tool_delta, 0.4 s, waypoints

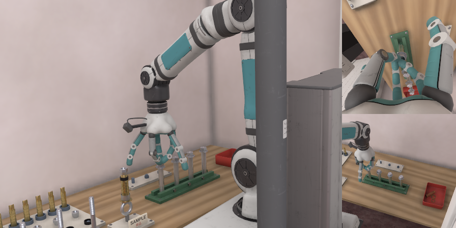R -52 400 1240, 0 100 -2, 40 2 92, 0, tips 0 -7 141, 89 -29 145, -1 4 139, -9 -3 137, -89 -29 145. Camera 1337, -1 20 98, 100 5 0

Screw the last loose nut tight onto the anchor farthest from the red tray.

R502503502498501487500t500505493i509497496m505497498r502504499l491497495
